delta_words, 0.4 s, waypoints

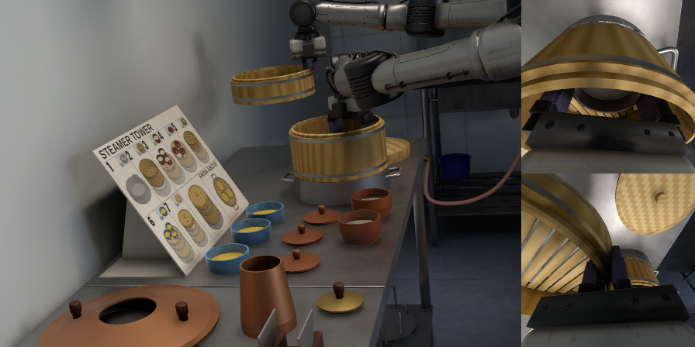R 102 304 2025, 0 100 0, 100 0 -1, 13. L 174 431 1774, 0 100 0, 69 0 -72, 88. Base. Camera 557, -3 27 96, 99 13 0

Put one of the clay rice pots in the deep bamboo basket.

R left 1 up 1 away 1 tipaway 0 close 13 L left 1 down 2 tipaway 0 open 6 B500500500
